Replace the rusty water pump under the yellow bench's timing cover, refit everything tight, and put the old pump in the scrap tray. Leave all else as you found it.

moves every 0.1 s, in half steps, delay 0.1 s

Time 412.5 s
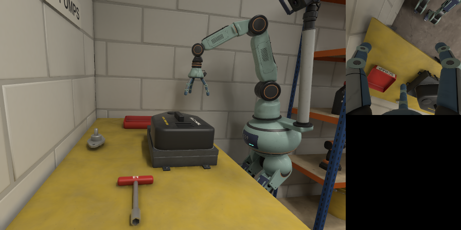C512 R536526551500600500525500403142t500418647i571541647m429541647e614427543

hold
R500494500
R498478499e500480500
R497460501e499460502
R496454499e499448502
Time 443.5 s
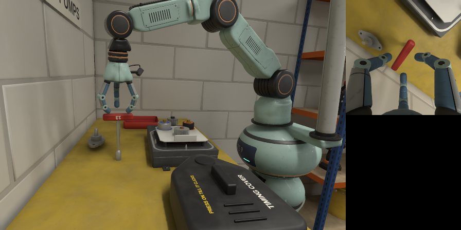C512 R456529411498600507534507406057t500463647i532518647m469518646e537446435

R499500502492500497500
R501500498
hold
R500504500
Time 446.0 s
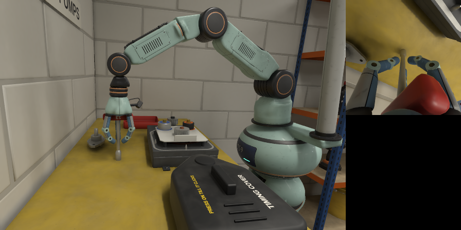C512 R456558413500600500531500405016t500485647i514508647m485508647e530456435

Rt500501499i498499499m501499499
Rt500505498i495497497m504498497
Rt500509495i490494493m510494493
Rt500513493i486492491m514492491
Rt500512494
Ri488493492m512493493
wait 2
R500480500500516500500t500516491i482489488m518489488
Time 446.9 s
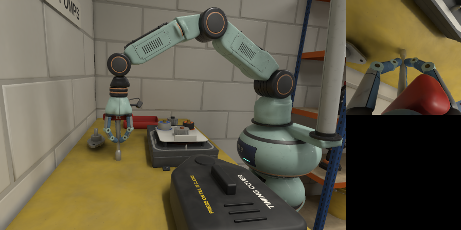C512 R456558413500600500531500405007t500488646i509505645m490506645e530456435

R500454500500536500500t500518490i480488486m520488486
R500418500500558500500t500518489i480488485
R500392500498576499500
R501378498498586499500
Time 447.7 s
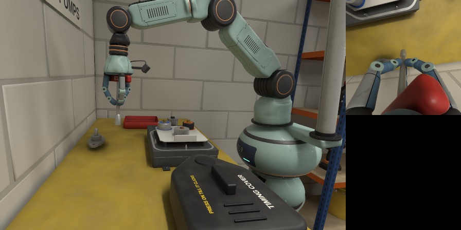C512 R456518413500600500436500423006t500489646i508505645m490506645e539443438

R555428533500600500500
R580460550500596500500
R596484561500594500500
R604498564499592497500
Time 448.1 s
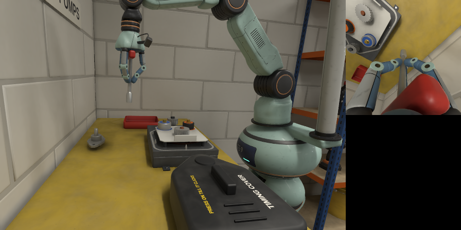C512 R467505419499600500402499478006t500489646i508505645m490506645e550431443

R604500564499590497500
R604498564501590498500
R606498565501592498500
R606498565498592499500
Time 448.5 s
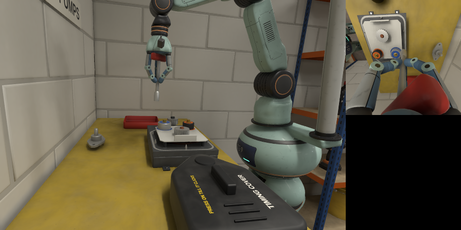C512 R493505435499600500415499553006t500489646i508505645m490506645e577415452

R604500564498592499500
R597510560501592498500
R585526553501594498500
R556558536499594497500
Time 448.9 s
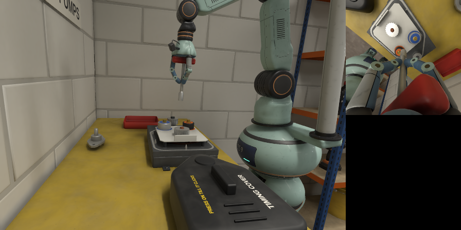C512 R515507449499600500470500596006t500489646i508505645m490506645e597411456

R526584518499588497500
R507580507501568498500
R500558500501546498500
R501528498500524500500
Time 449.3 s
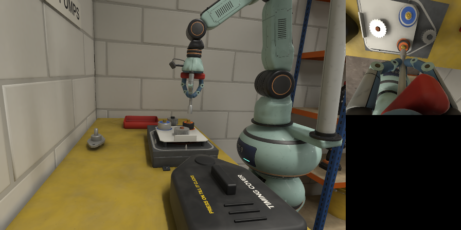C512 R521523453500600500528500596006t500489646i508505645m490506645e592411456

hold
hold
Ri481488486m520486485
hold
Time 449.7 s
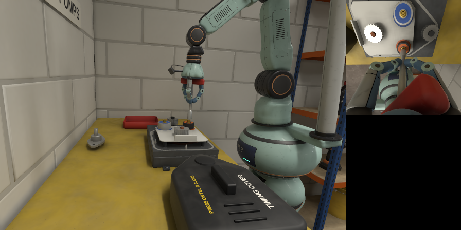C512 R521525453500600500535500594006t500489646i508505645m490506645e591411456

R496500499
R493500500
hold
hold
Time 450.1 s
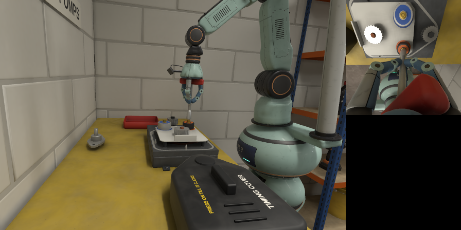C512 R520525453500600500534500594006t500489646i508505645m490506645e590412456

hold
R500502500
R500506500
R501508498
R501508498
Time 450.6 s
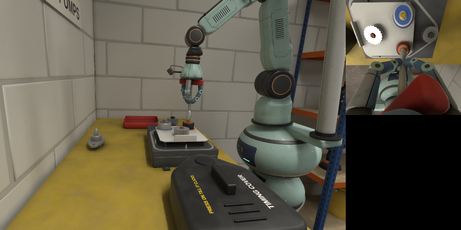C512 R520526453500600500534500594006t500489646i508505645m490506645e590412456

R500508500
R500506500
hold
R500500500
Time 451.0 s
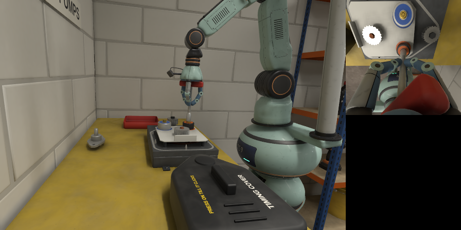C512 R520528452500600500534500594006t500489646i508505645m490506645e589412456

hold
hold
R500500500500452500500
R500500500500402500500
R500500500500384500500
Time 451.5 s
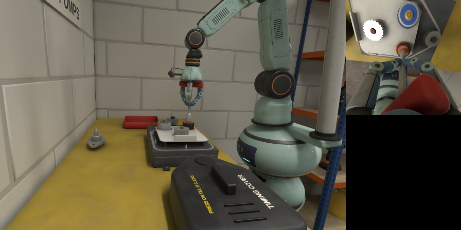C512 R520528452500600500499500600006t500488646i508505645m490505645e589412456

R502500501502382501500
R502500501502382501500i483488487
R500500500500382500500
R499500502501382498500
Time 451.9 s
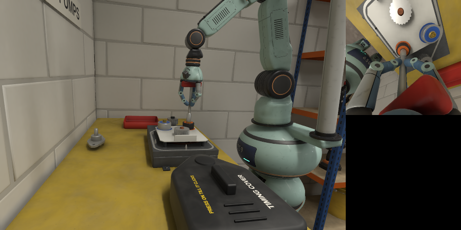C512 R520528452500600500422500562006t500488646i508505645m490505645e589412456

R499500502502382501500
R499500502502380501500
R499498502502384501500
R499498502500382500500
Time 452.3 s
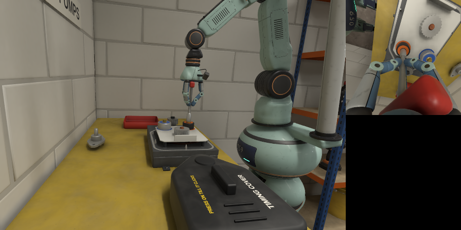C512 R520528452500600500402500478006t500488646i509505645m490505645e589412456

R499498502502382501500
R499498502502382501500
R499498502502382501500
R497500501502382501500
